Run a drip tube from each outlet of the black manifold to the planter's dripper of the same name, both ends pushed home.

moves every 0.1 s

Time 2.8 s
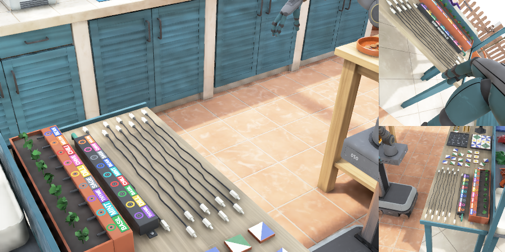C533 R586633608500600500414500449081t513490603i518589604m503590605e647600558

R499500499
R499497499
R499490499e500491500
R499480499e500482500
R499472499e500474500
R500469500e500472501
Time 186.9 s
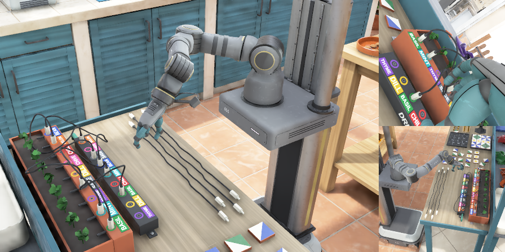C533 R474666484487599495435488425039t513504596i513575597m506537562e500632586

R562504472485507480500e497516486
R561505473485508480500e497517484
R561509473485508480500e497520484
R559515474485507480500t500503497i500497497
R554527476485507480500t500508495i500491495
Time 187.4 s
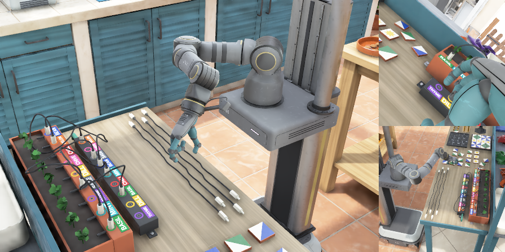C533 R500670472513596475425493434036t513506595i513573595m506537562e499639580

R548538478485507480500t501512495i501488495e502541490
R539550482485507480500t501510497i501489497e504541497
R532558486485507480500i501494499e504532505
R524560491486507481500i500495500e504522508
R519557494486507481500e504518510
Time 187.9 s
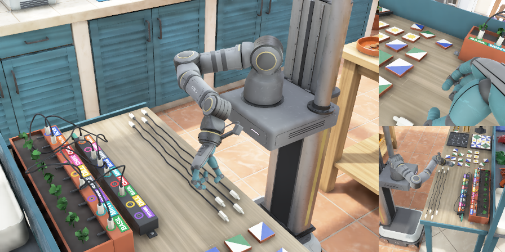C533 R515690465534582454418501443018t514517591i514560592m506537562e500653579

R514548496488506483500e505519508
R510538497490505486500t500502500i500499500e505517505
R506524499493503491500t500503500e503510504
Rt500501500i500499500e502506502
Rt500503498i501495498m500500499
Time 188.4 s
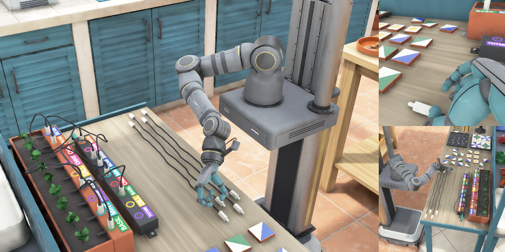C533 R519702464542571443416508447015t514520591i514558592m506537562e501658582

Rt500501500i500499500m499500500
Ri500501500
Rm500500501
hold
Re499496499
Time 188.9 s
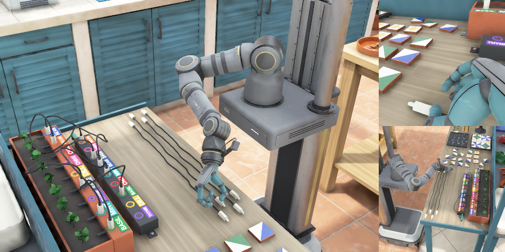C533 R519702464542570443416508447014t514521591i514558591m505537562e501659582

Re495481495
Re492465490
Re491453487
Re493449484
Re497451481
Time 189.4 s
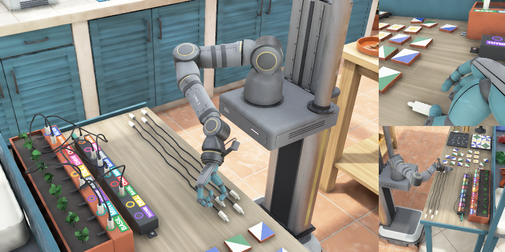C533 R519702464542570443416507447014t514521591i514558591m505537562e499646578

Re500452480
R500499500e503454479
Re504465483
hold
hold
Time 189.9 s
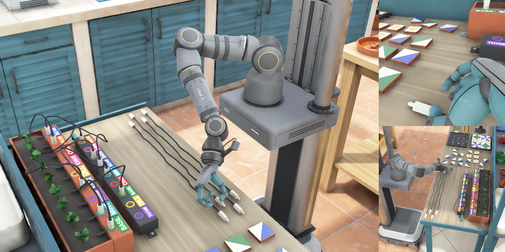C533 R519702464542570443416508447014t514521591i514558591m505537562e499630571

hold
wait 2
R502503498
R505507495e498513497
R507511491e498523493
R508513489e498529493
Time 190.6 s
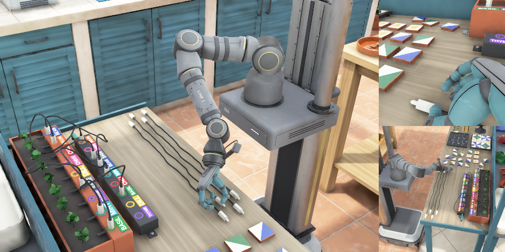C533 R520704462543570443416508447014t514521591i514558591m505537562e499633570

R508516490500499500500e498532495
R507517492e500532496
R504514495e500528501
R502510497t501503500i500497500e501523501
R500506499t501505500i500495500e501516502
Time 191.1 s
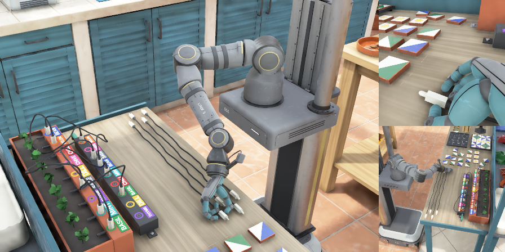C533 R522709459543571444416508446014t514521591i514558591m505537562e499644569

hold
R501503500501500499500t500501500i500496501
R501503501t500497500i501496501
Ri501496501
Ri500496501
